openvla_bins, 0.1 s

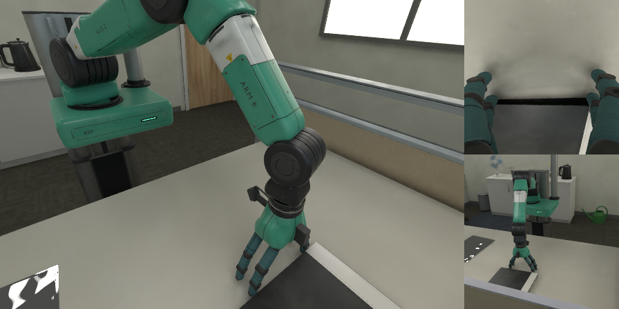R 86 217 479, -3 85 52, 79 -30 54, 126, tips 18 -74 146, 18 74 146, -18 74 147, -18 -74 146. Camera 447, 3 -86 -52

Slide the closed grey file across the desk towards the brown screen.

126 124 130 128 128 128 255 128 128 128 128 128 128 128 128 128 128 128 128
